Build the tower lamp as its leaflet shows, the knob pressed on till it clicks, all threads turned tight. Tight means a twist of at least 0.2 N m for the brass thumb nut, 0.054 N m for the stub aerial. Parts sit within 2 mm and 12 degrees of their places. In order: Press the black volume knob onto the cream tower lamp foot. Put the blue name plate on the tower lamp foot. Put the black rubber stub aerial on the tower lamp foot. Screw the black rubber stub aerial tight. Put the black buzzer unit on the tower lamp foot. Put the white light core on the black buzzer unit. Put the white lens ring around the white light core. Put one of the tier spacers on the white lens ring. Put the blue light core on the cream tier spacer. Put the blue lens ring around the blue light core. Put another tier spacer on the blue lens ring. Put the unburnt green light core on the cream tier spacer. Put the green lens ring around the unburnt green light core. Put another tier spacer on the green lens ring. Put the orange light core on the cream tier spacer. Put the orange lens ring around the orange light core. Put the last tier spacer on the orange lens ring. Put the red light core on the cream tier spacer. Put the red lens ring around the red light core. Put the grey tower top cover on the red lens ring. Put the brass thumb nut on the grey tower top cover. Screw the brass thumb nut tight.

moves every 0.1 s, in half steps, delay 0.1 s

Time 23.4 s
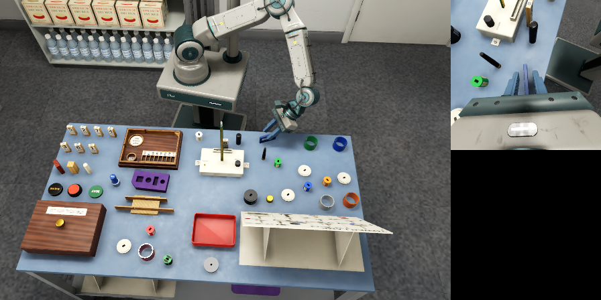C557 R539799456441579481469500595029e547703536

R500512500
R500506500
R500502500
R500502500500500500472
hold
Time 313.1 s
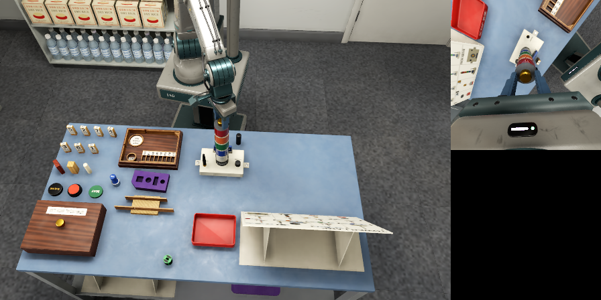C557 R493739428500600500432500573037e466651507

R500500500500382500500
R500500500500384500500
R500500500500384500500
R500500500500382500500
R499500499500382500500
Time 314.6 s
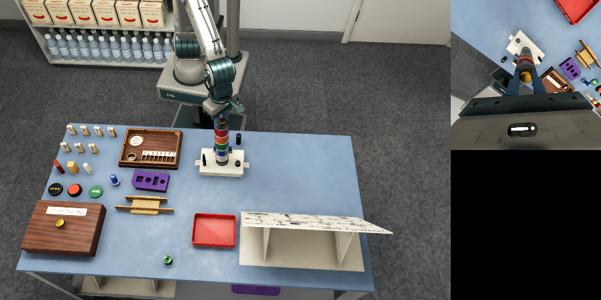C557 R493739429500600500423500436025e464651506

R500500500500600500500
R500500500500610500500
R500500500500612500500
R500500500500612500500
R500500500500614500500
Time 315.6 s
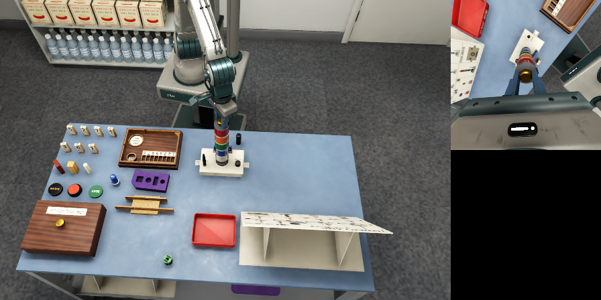C557 R494739428500600500464500593025e466651507

R499500501500590500500
R499500501500548500500
hold
hold
R499500501500540500500
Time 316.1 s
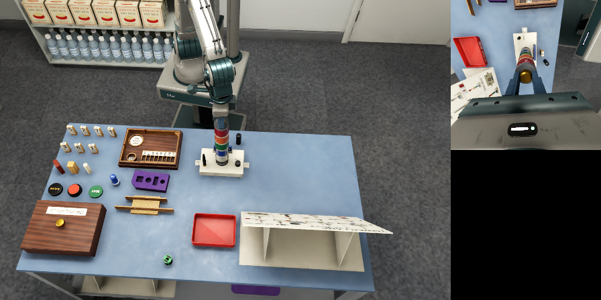C557 R494739428500600500503500600025e467651507

R499500501501572501500
R499500501500560500500
hold
hold
hold
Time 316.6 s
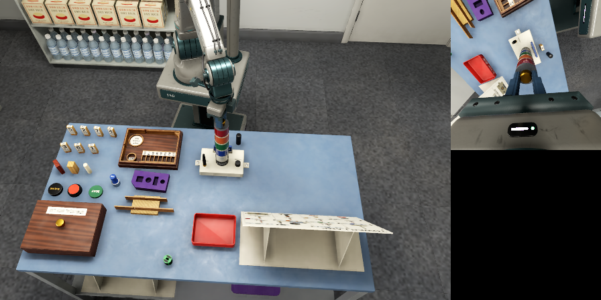C557 R493739429500600500538500593024e467651508

R500500500501500501513
hold
R500498500500500500500
hold
R499494501
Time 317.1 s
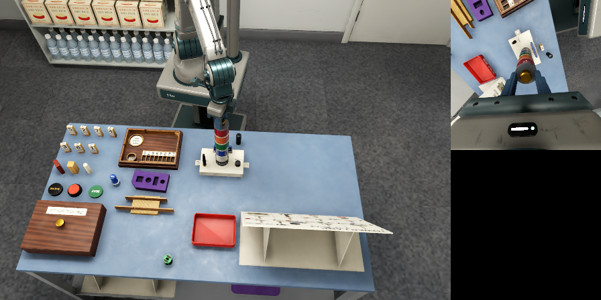C557 R493739429500600500538500593037e467651508

R500484500
R503470503500498500533
R507456507500494500500
R516450512500486500500
R529454518500476500500
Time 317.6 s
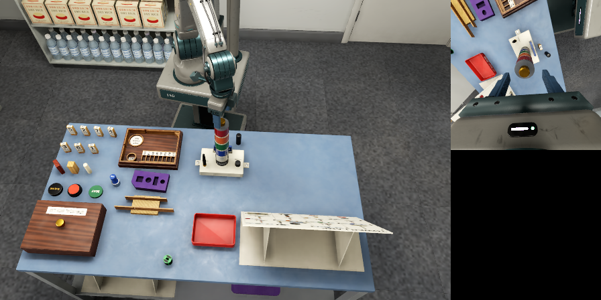C557 R495730430500600500534500594070e466650511

R538460526500470500500
R541462529500466500500
R541460529500464500500
R543458530500464500500
R541460532500466500500
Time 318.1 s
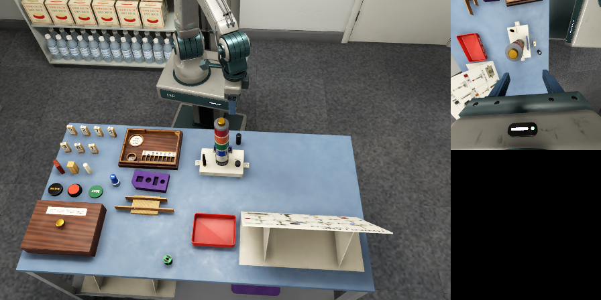C557 R505720437500600499504501600070e467649516

R541462529500468500500
R535468524501472499500
R528474520503476500500
R521480516501482501500
R515486511500488500500
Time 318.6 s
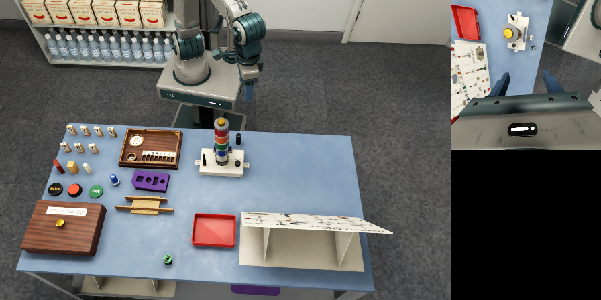C557 R514712443500600500481500598070e467649518

R507492507500494500500
R501498501
hold
hold
hold
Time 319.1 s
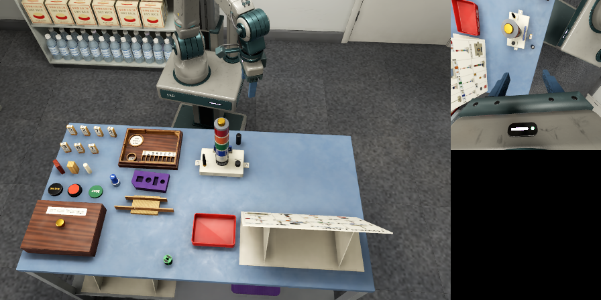C557 R515711443500600500478500598070e468649518

hold
hold
hold
hold
hold
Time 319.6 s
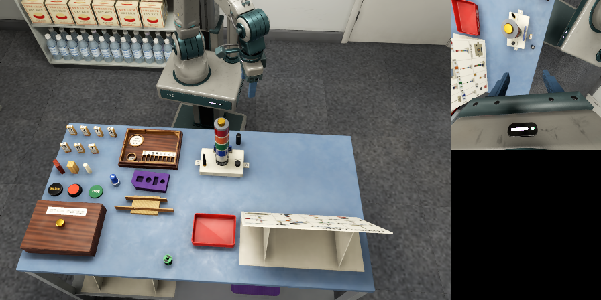C557 R515711443500600500478500598070e468649518

hold
hold
hold
hold
hold
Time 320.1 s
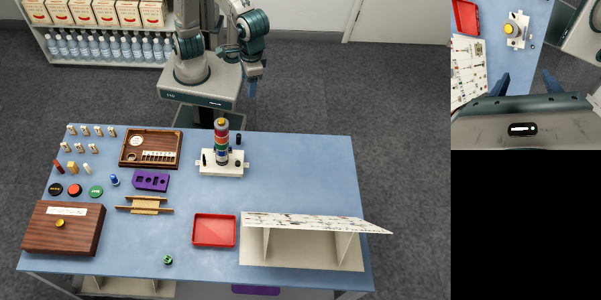C557 R515711443500600500478500598070e468649518

done
